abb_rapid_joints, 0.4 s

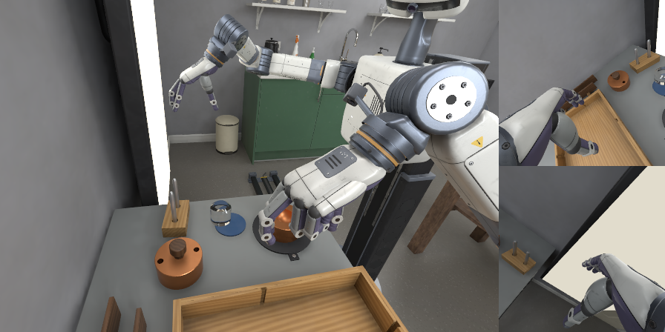R joints 92 30 -71 91 -120 91 -124, 635 -104 273, 0 0 -100, 100 0 0, 96, tips 15 -12 123, 21 106 124, 4 106 125, -13 107 122, -28 104 102. L joints 48 65 -14 113 68 -98 26, 507 391 265, 0 0 -100, -100 1 0, 82, tips 15 2 124, 23 -93 125, 6 -96 125, -10 -40 66, -21 -39 59. Torso joints 677. Camera 655 618 529, -22 -81 -54, -97 22 7
T_ROB_R: MoveAbsJ [92.4,29.5,-71.0,91.1,-119.6,90.7,-123.7], vmax, fine, tool0;
T_ROB_R: g_MoveTo 96.0;
T_ROB_R: Set_thumb [14.9,-12.0,123.1];
T_ROB_R: Set_index [21.1,105.6,124.3];
T_ROB_R: Set_middle [3.9,106.3,125.3];
T_ROB_R: Set_ring [-12.6,106.7,121.6];
T_ROB_R: Set_little [-28.1,104.3,102.2];
T_ROB_L: MoveAbsJ [48.1,65.5,-13.6,112.9,67.5,-97.7,26.2], vmax, fine, tool0;
T_ROB_L: g_MoveTo 81.8;
T_ROB_L: Set_thumb [15.1,2.4,124.3];
T_ROB_L: Set_index [23.2,-92.5,125.5];
T_ROB_L: Set_middle [5.8,-96.4,125.3];
T_ROB_L: Set_ring [-9.8,-40.0,66.3];
T_ROB_L: Set_little [-20.9,-38.9,59.3];
Set_torso [677.0];

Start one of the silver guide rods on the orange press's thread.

T_ROB_L: MoveAbsJ [55.7,53.0,-24.2,109.1,59.4,-98.2,26.2], vmax, fine, tool0;
T_ROB_L: g_MoveTo 45.6;
T_ROB_L: Set_thumb [15.0,-18.0,124.6];
T_ROB_L: Set_index [24.0,-74.8,125.4];
T_ROB_L: Set_middle [5.8,-77.7,125.4];
T_ROB_L: Set_ring [-9.8,-40.1,65.9];
T_ROB_L: Set_little [-20.7,-38.9,59.2];
